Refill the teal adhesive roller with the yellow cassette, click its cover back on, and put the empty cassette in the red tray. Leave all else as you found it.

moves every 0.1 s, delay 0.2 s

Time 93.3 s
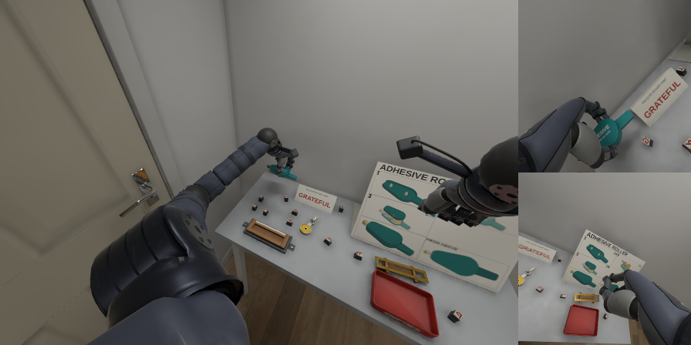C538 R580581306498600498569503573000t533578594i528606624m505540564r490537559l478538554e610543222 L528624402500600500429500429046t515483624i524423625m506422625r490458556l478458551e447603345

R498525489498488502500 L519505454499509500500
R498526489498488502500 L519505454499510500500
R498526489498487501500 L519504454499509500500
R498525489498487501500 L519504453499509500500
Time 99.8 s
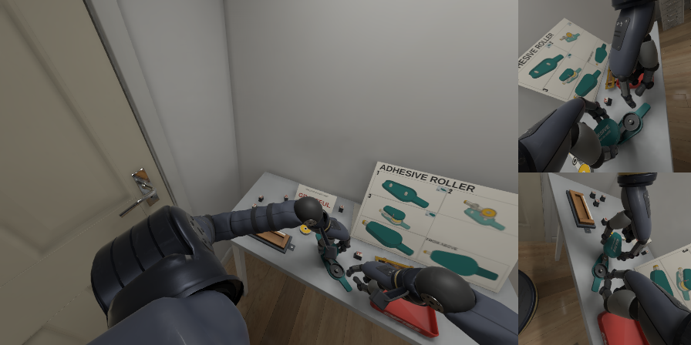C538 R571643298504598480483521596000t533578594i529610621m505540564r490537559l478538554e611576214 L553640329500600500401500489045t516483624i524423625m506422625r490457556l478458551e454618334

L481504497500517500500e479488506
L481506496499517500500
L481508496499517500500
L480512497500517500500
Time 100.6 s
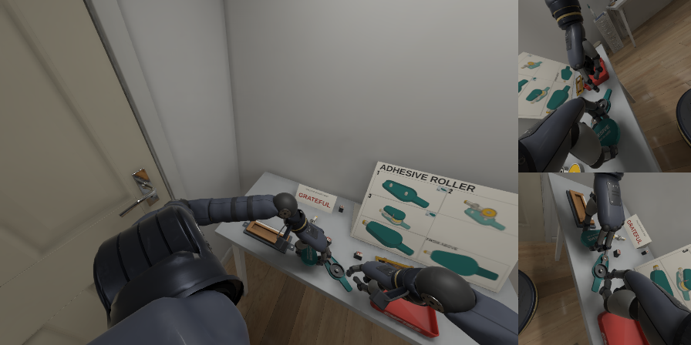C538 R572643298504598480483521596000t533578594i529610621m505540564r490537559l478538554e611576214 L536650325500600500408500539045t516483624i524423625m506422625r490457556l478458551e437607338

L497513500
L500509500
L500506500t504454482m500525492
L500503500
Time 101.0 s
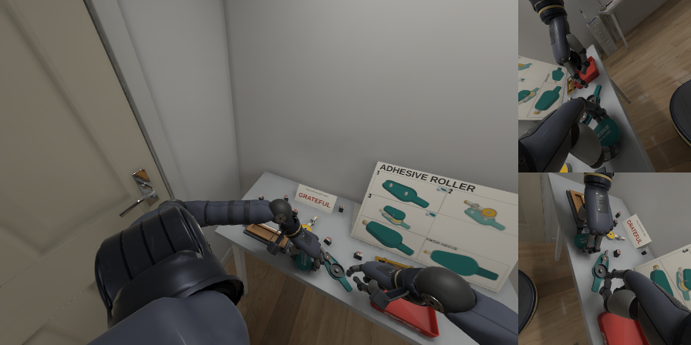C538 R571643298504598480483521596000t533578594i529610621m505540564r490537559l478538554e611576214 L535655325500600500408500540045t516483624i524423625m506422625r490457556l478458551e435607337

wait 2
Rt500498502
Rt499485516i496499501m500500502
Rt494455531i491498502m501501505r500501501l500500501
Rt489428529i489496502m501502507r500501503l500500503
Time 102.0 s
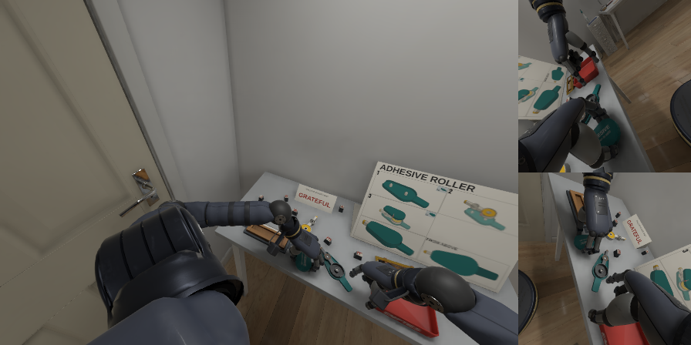C538 R571643298504598480483521596054t521505627i517606624m506541571r490539563l479538557e611576215 L535655326500600500408500540045t516483624i524423625m506423625r490457556l478458551e435607337

Rr500501501l500501501
R500500502500502500500t499512501i499492502l500501501 Lt501475494i498513498m500513497
R499499504501506500500t499518502i499489502 Lt500499500i500501500m500501500
R497499507502511500500i500489501 Lt500501500i500498500m500499500
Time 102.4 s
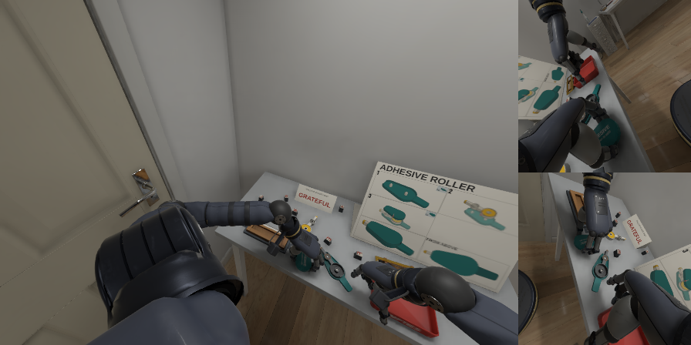C538 R571643298504598480484521597068t515490623i515604624m506544574r490540566l479539559e611576215 L535655326500600500408500540046t516484624i524423625m506422625r490457556l478458551e435607337

R496499509502514501500t500513500i500488500 L500501499t500502500i500497500m500497500
R496499510502516500500t500511500i500490500 L500500499t500502499i500496500m500495500
R496499510503517500500t500513500i500489500 L500499500t500508499i500492500m500491500r500501502l500501501
R495499510503516500500t500512500i500489500 L500496500t500512500i499484500m500484500r501503503l501502505
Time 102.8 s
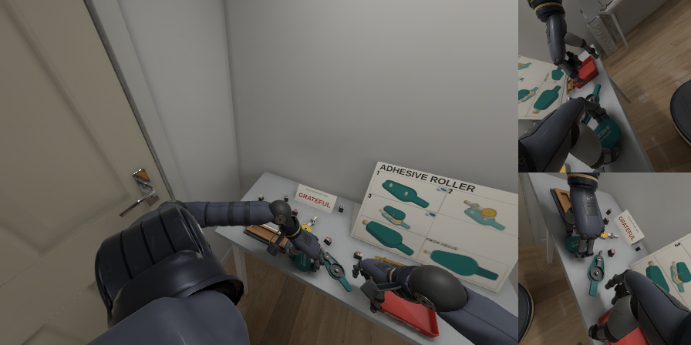C538 R570642301500598482500518598043t515508625i515590626m506544574r490541566l479539560e610578217 L535655325500600500408500540051t516487624i524421625m506421625r490457556l478458551e435607337

R496499510502516499500t500510500i500490500 L500491500t500509500i499490500r500502506l500501503
R495499510502517499500t500509500i500488500 L500486500t500503501i500497500m500496500r500501504l501501506
R495499510503517499500t500508500i500487500 L500482500i500503500m500504500r500500503
R495499510503516499500t501502499i501495499 L502479505500502500500t500493500i500508500m500509500r500500505l501501505
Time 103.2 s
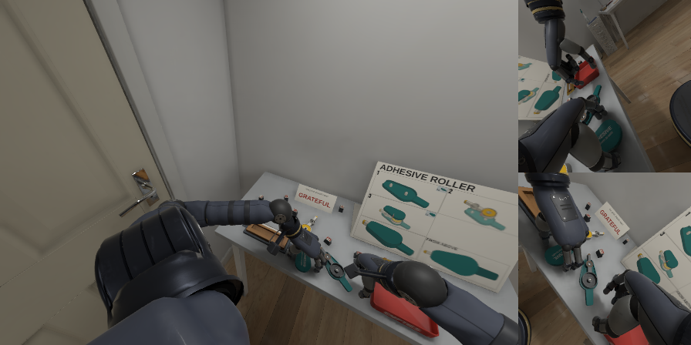C538 R568642306496599486525515596023t515522625i515577626m506544574r490541566l479539560e607581222 L535653325500600500408500540076t516497624i524408625m506406625r490460560l478460555e435606338

R496499509502516499500t502518495i502481495m500500498r500500498l500500498 L504478514500505500500i500510500m500512500
R495500510502516498500t500502499i500496499m499500500r499500500l501500500 L506481523500510500500t500496500i500505500m500505500
R495500510502516498500t501518495i502481495m500500498r500500498l500500498 L507487528500514500500t499495500i500505500m500505500
R495501510502517499500t499494502i499505502m500500501r500500501l500500501 L507493529499517501500t500495500i500502500l500500499
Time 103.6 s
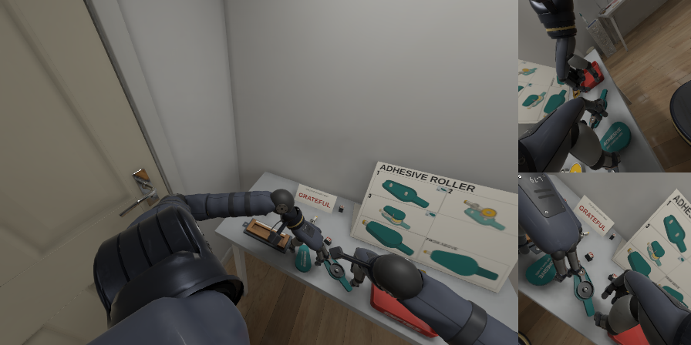C538 R566641310495599491549511587004t516533623i516561623m506544573r490541565l479539559e603584228 L536644330500600501411500545060t516492624i524417625m506416625r490460565l479461560e438602342

R495500511502517498500t501507498i501493498m501500500r500500499l500500499 L507496527499518501500t501480498i499510499m500509498r500500498l500500498
R495500511502516498500t499490503i498510503m500500502r500500501l500500501 L507498526500518500500t500497500i500502500m500502500r500500501l500500499
R494501510501516498500m500500501r500500501 L507500526500518500500t499502500i500499500r500500501
R494502510501516498500 L507503527500518500500t499508501m500497501l500500501
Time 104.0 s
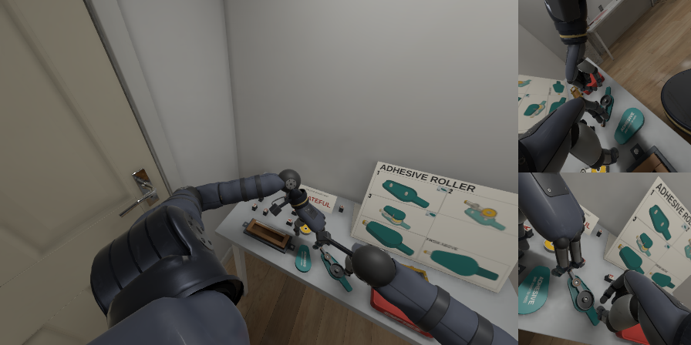C538 R563641316495600496571506570000t516537622i516556623m507543574r490540565l479539559e597587235 L540641343500600500428500569040t516478624i523424625m506423624r490460565l479461559e448602347

R494502511502516498500e480508518 L507507528500518500500
R494503512502516498500e478509518 L506512526501515500500m500499500
R494506513501516498500e476507519 L506516521501511500500
R494507512501514497500e477506517 L503514514500506500500
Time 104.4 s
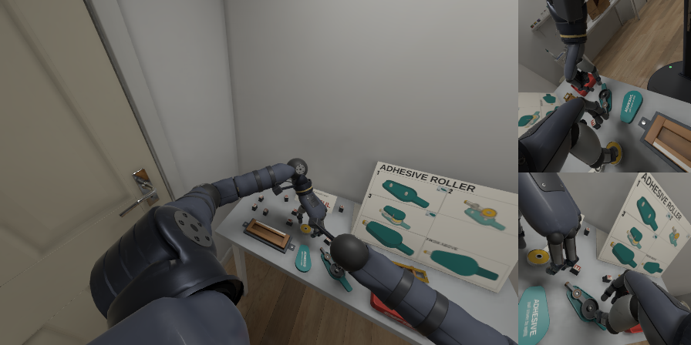C538 R561643321497600499586503550009t515529624i515563625m506544575r490540566l478539559e588590243 L543644355500600500448500585051t515486625i524420625m506420625r490460566l478461560e461602349

R494510511500511498500
R496509508500506499500 L500500501501500500500
R498504503
hold
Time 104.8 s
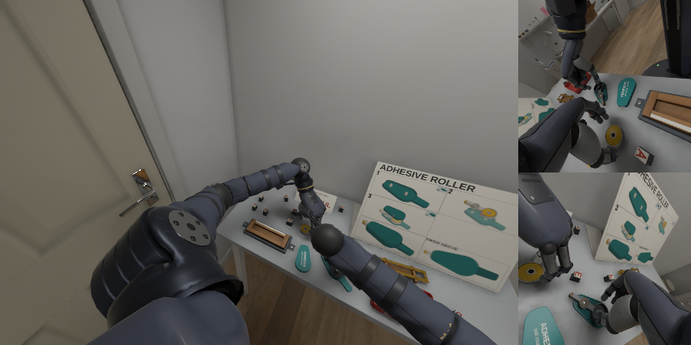C538 R559646325500600499593500536009t515529624i515563625m506544575r490540566l478539559e580592249 L544647358500600499453501588052t515487625i524420625m506420625r490460566l478461560e465602349

hold
hold
R500505500 L500506499
R501511500 L501511498
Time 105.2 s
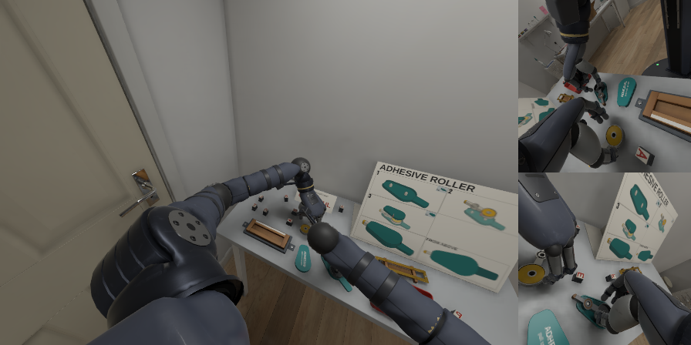C538 R559647326500600500594500535009t515529624i515563625m506544575r490540566l478539559e579592250 L544647359500600500453500588052t515487625i524420625m506420625r490460566l478461560e465602349

R501513500 L501514499
R501513500 L501513500t500499500
R500510500t501505499i501496499m500500499 L500511500t500494500i500502500m500502500r500500499
R500506500t500503500i500498500 L499508499t500496500i500503500m500503500r500500499
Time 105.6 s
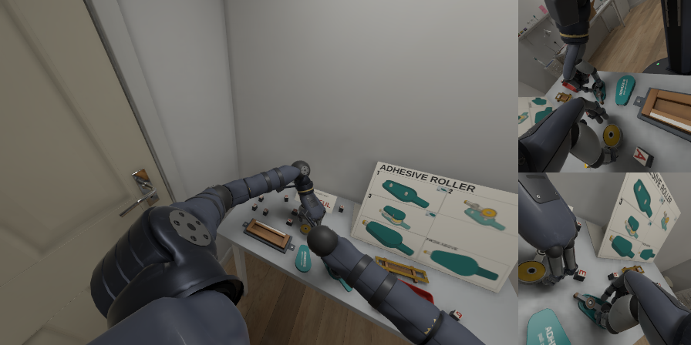C538 R559651326500600500594500535009t515529624i515563625m506544575r490540566l478539559e579594249 L544652358500600500452500588052t515487625i524420625m506420625r490460566l478461560e466604348

R500504499t500505500i500497500 L500505499t500495500i500505500m500505500r500500499
R500503499i500498501 Lt500496500i500505500m500505500r500500501
Rt500503500i500497500m500500501 Lt500496500i500505500m500505500r500500501
Rt500504500i500496500 L500499500t500496500i500505500m500505500
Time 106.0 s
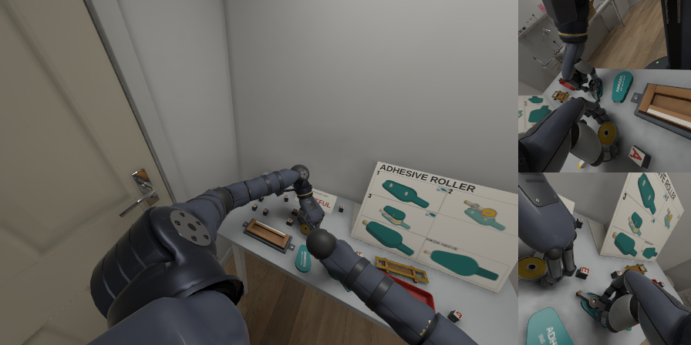C538 R559654326500600500594500535003t515534624i516560625m506544574r490540566l478539559e578595249 L544655358500600500452500588042t515481625i524425625m506424625r490460566l478461560e466605347

Rt500499500 Lt500501500i500505500m500499500
Rt501505498i501494498m500500499r500500499 Lt500496499i500501500m500501500
Rt501511496i502488496m500500497r500500497l501500497 Lt501489498i500503499m500504499r500500498l501500498
Rt502518494i503485494 Lt502482496i499505499m500508498r500500497
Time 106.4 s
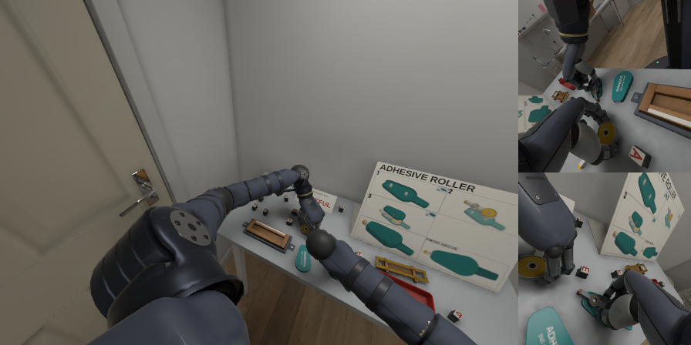C538 R559654326500600500594500535002t515534625i516559626m506544575r490540566l478539559e578595249 L544655358500600500452500588040t515481625i524428626m506426625r490460566l478461560e466604347

R500498500m500500497r500500497 L500497500t501487498i499505499m500506499l501500497
R500495500i503485494m500500497r500500497l501500498 L500495500i499506499m500507498r500500497
R500491500m500500497l501500498 L500492500i499507499r500500497l501500497
R500489500500501500500m500500497r500500497l500500498 L500489499r500500497
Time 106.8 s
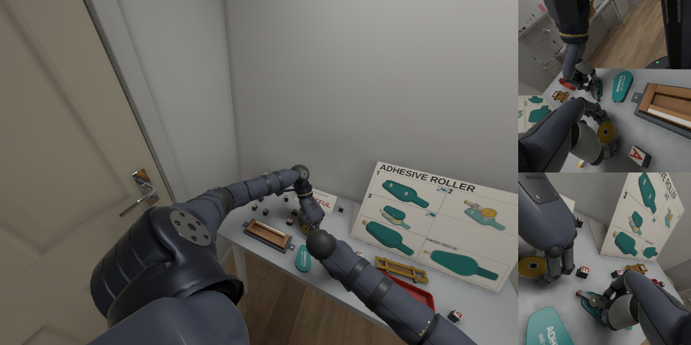C538 R559653326500600500594500535000t515536624i517557625m506544571r490540562l479539556e578594249 L544654358500600500452500588037t515478624i524427625m506426626r490460563l479461557e466604348

R500486500m500500497r500500497l500500498 L500485499r500500497l500500498
R500483500 L500483500r500500497l500500498
R500482499m500500497r500501497l500501498 L500483500
R501484499500499500500 L500484500500499500500r500499497l500499498
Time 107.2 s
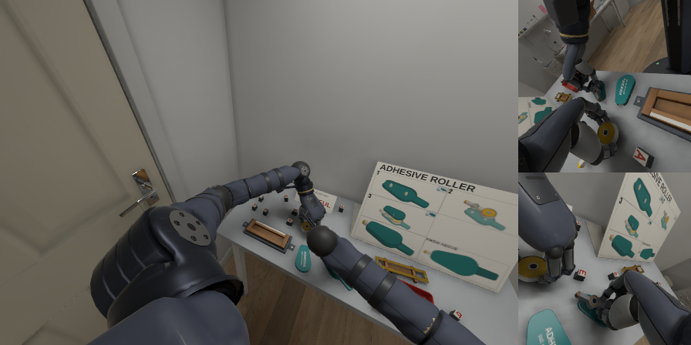C538 R559648326500600500594500535000t515536624i518557625m506544567r490540559l479539554e580592250 L544649358500600500453500588037t515479625i524428625m507427625r490460560l479461554e465603349

R506490495500495500500t503516495m500500497l500501498e514487496 L501490498500497500500
R511496490500490500500e523487488 L502496496500493500500
R516499485500486500500m500501498r499501499l500501499 L502499494500490500500r499499499l500499499
R519500482500483500500 L503498494500489500500
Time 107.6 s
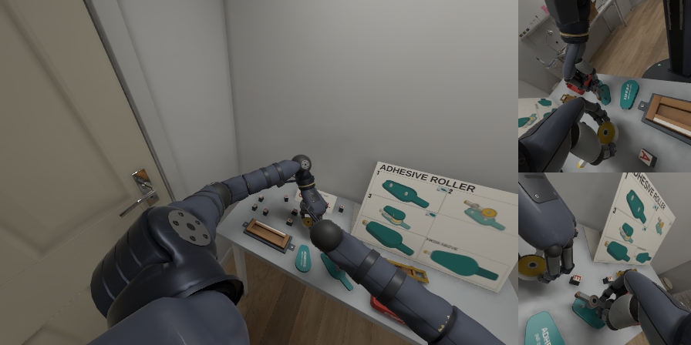C538 R561643324500600500592500540000t515536624i518557625m507544564r491541557l479541552e586587247 L544644358500600500449500586037t515479625i524428625m507427625r490459557l479460552e464602349

R520500482500482500500 L503498493500488500500
R521499482500482501500 L503498492500487499500r500498499l500499499
R520499482500482501500 L503499492500487499500
R520499481500482500500 L503498493500487500500
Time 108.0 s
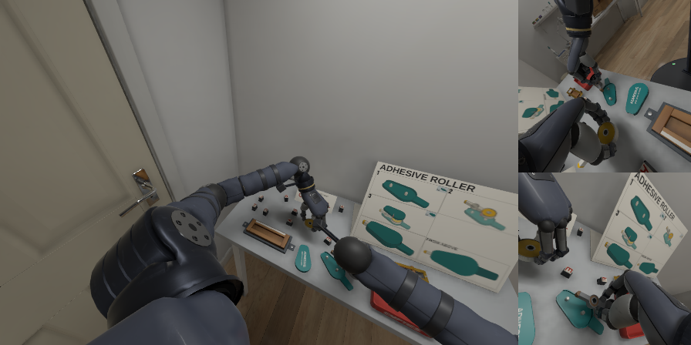C538 R570643316500600500577500564000t515536624i518557625m507545563r490542556l478541551e599583235 L546643355500600500433500574037t515479625i524428625m507427625r490458556l478459551e459603348

R520499482500482500500 L503498493500487500500
R520499482500482500500 L503499493500487500500
R520499482500482500500 L503498493500487500500
R520499481500482501500 L503498493500487500500
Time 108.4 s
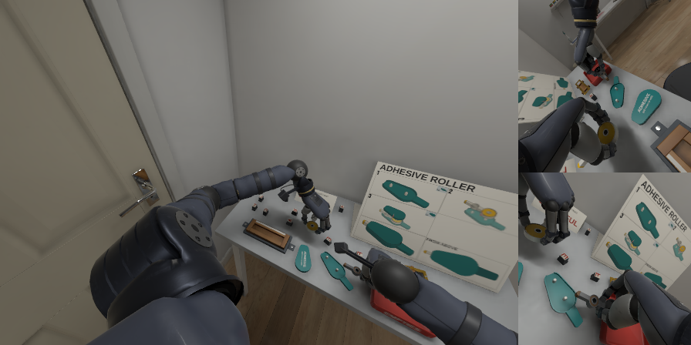C538 R578642309500600500559500581000t515536624i518557625m507545563r490542556l478541551e608578221 L547642352500600500421500561037t515479625i524428625m507427625r490457556l478458551e455604347

R521499482500482501500t504516494i501485494r500501499 L503498493500487499500
R521500482500482500500 L503499493500487499500
R520499482500482500500 L503499493500487500500
R519499481499483500500 L503498493500487500500
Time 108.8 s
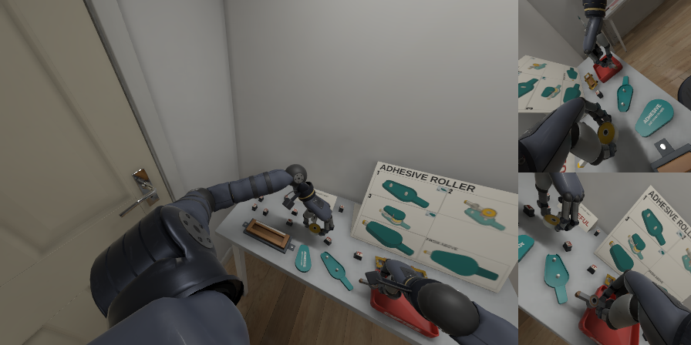C538 R588642300500600500531500595000t516536624i517558625m507545563r490542556l478541551e614573206 L548642349500600500409500542037t515479625i524428625m507427625r490457556l478458551e451604346

R520499482500483500500 L503498493500488500500
R520499483500483501500 L503498493500489500500
R517499486500486501500 L503499494500491500500
R512499489500489500500 L502500496500493500500
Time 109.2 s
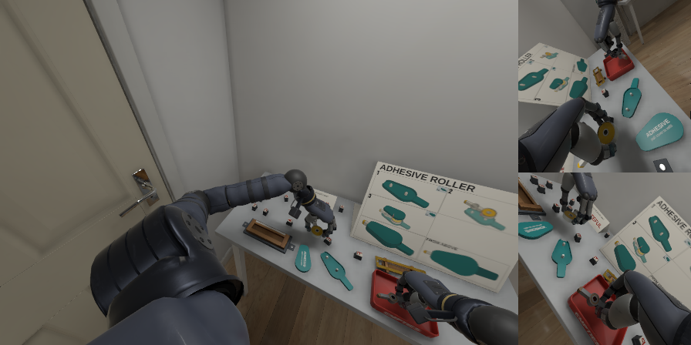C538 R596642292500600500505500600000t517536624i516558625m507545563r490543556l478541551e617565196 L550641346500600500403500525037t515479625i524428625m507427625r490457556l478458551e450606344

R506500494
L500499500
Rt501515494
hold
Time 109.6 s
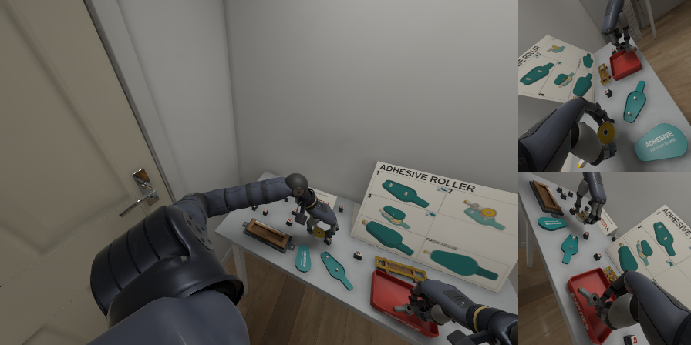C538 R600641289500600500496500600000t517536624i516558625m507545563r490543556l478541551e617562193 L550641345500600500402500518037t515479625i524428625m507427625r490457556l478458551e449606344

L500500498500499500500t501485497m499507498
L504500490500496500500t502480495i499509498m499510497
L509500480500492500500t502479495i499510498
L514499470500488500500t502479495i499511498m500511497
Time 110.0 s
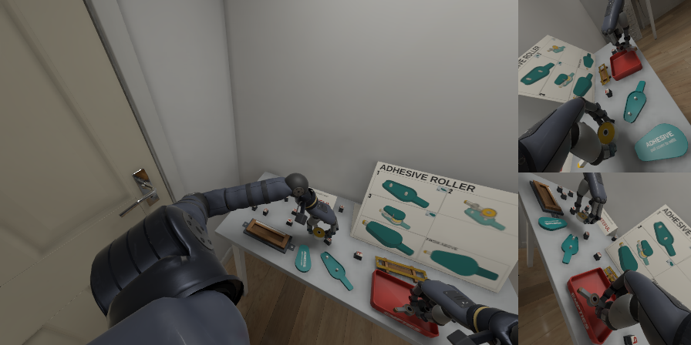C538 R600642289500600500496500600000t517536624i516558625m507545563r490543556l478541551e617562193 L551641343500600500401500516036t515478624i524428625m506427625r490457556l478458551e450607343

L516499463501485500500
L518499461501485500500t502476493i499512497m500512496
L517501463500486500500t502473492i498513496m500513496
L513506471500490500500t503471491i498514496m500514495
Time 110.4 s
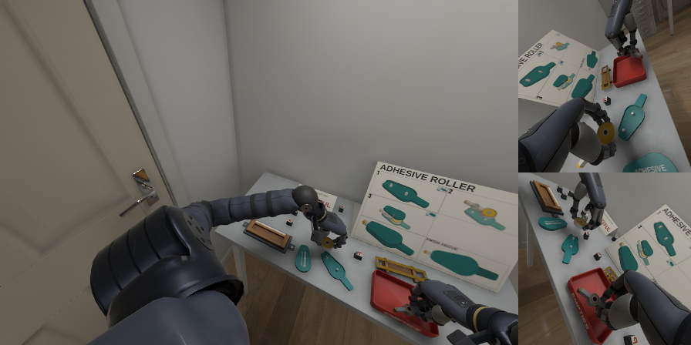C538 R600642289500600500496500600000t517536624i516558625m507545563r490543556l478541551e617562194 L557640330500600500400500498036t515478624i524428626m506427625r490457556l478458551e458615337

L508510481
L504508491500499500500
L501503497
hold
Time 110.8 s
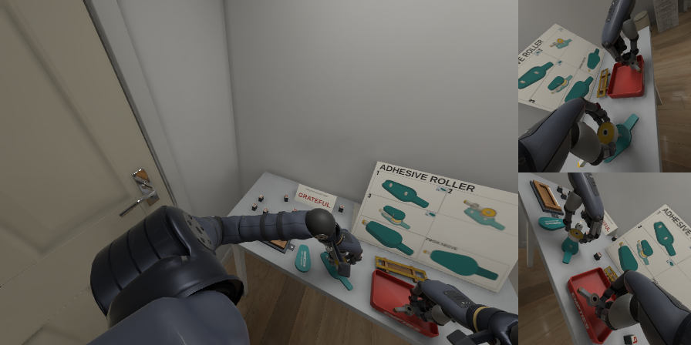C538 R599642290500600500496500600000t517536624i516558625m507545563r490543556l478541551e617562194 L561643319500600500401500486035t515478624i524429625m506427625r490457556l478458551e463621332

hold
Rt500515495 L500506500500499500500
L501512500500497500500
L500515500
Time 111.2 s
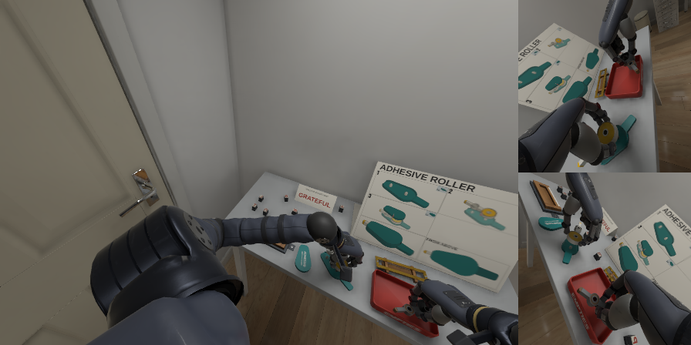C538 R600642289500600500496500600000t516536624i516558625m507545563r490543556l478541551e617562194 L562645319500600500401500485035t515478624i524429625m506427625r490457556l478458551e463621331

L500513500500499500500
L500510500
L500507499
L500506500
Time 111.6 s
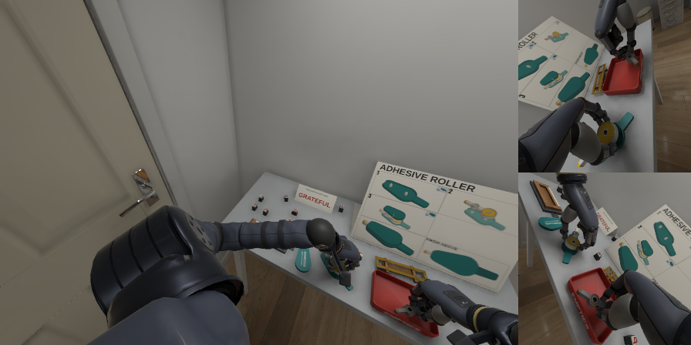C538 R600642289500600500496500600000t516536624i516558625m507545563r490543556l478541551e617562194 L562650319500600500401500483035t515478624i524429625m506427625r490457556l478458551e462623329

L500505500
L500504500
L500504500
L500503500
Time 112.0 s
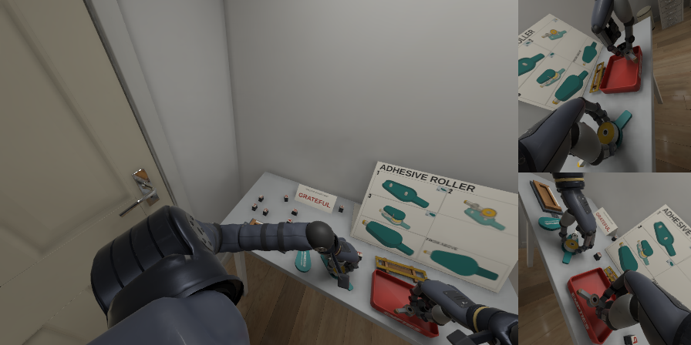C538 R600642289500600500496500600000t516536624i516558625m507545563r490543556l478541551e617562194 L562653319500600500401500483035t515478624i524429625m506427625r490457556l478458551e461623328

L500502500
hold
L499502500
hold
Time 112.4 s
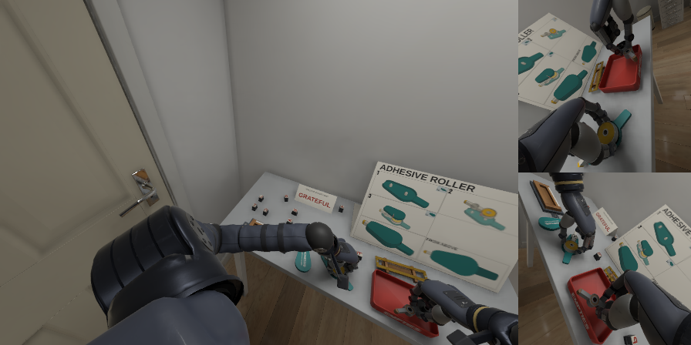C538 R600642289500600500496500600000t516536624i516558625m507545563r490543556l478541551e617562194 L562653319500600500401500483035t515478624i524429625m506427625r490457556l478458551e461623328

hold
L500500500t502485497i499507499m500507498
L500499500t500499500i500501500m500501500
L500498500t500501500i500499500m500499500
R500500500 L500496499t500502500i500497500m500497500
L500493500t500503500i500496500m500496500
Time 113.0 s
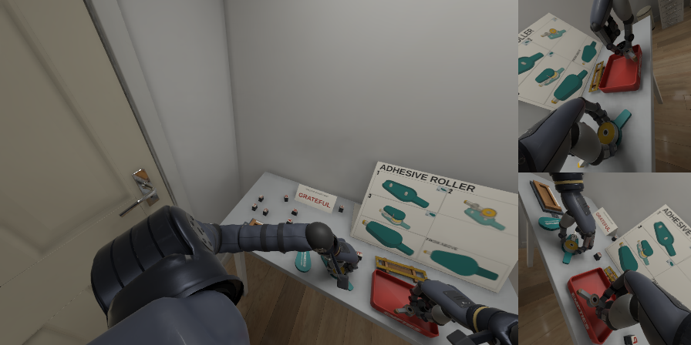C538 R600642289500600500496500600000t516536624i516558625m507545563r490543556l478541551e617562193 L562653319500600500401500483038t515480625i524428625m506426625r490457556l478458551e461623328

L500491500t500508500i500492500m500492500r500501502l500501501
L500488500r500503503l501503503
L499484500t500503500i500497500m500498500r500502506l500501504
L492478502t500508500i500492500m500494500r500501504l501502504
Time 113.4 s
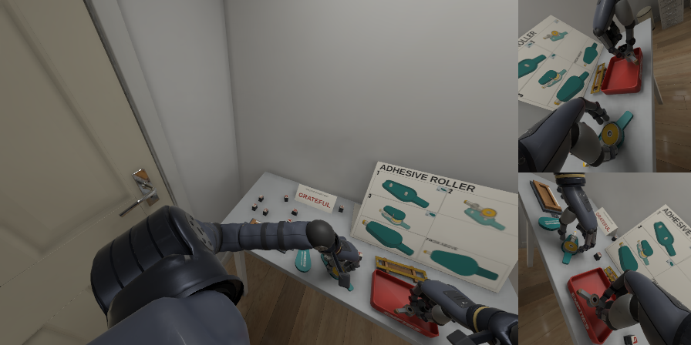C538 R600642289500600500496500600000t516536624i516558625m507545563r490543556l478541551e617562194 L562649319500600500401500483052t515486625i524421625m506419625r490458557l478459552e462623329

L484476504500502500500r500500503l501501506
L477484505500508500500r500500502
L472495506500515500500r500500502
L469500507499518500500m500499500r500500502
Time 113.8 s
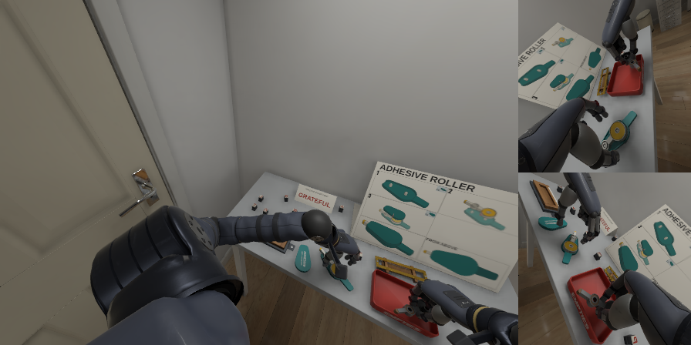C538 R600642290500600500496500600000t516536624i516558625m507545563r490543556l478541551e617562194 L556641320500600501401500488065t515493625i524413625m506414625r490460562l479461558e457619334

L469500507499518500500r500500502
L469504507500517500500r500500502
L471509507500516501500r500500502
L477516505500510501500
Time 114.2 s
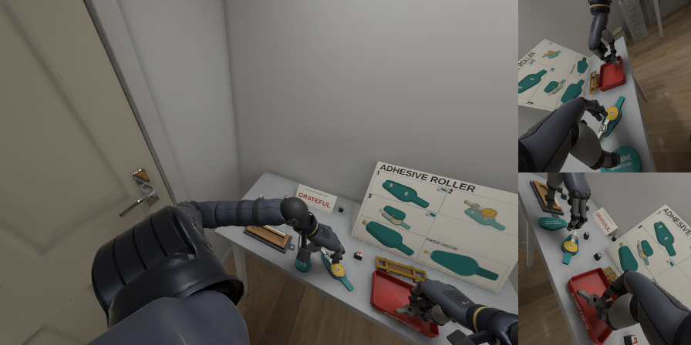C538 R600642289500600500496500600000t516536624i516558625m507545563r490543556l478541551e617562193 L542641323500600500401500515067t515494625i524413625m506413625r490460565l479461559e441607340

L485521504500504500500
L492515502e491500495
hold
hold
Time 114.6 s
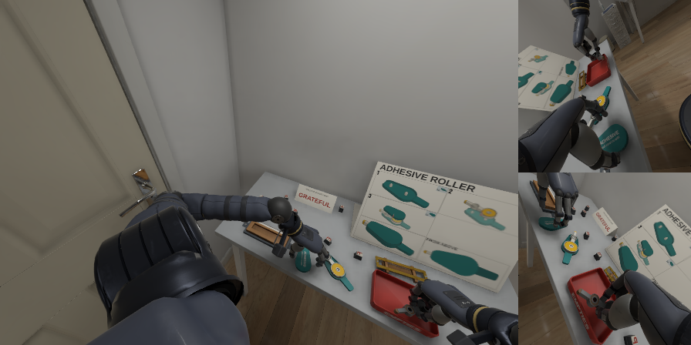C538 R600642289500600500496500600000t516536624i516558625m507545563r490543556l478541551e617562193 L535648325500600501403500525067t515494625i524413625m506413625r490460566l479461559e433602340

hold
hold
L500505500
L500511501
L500514501
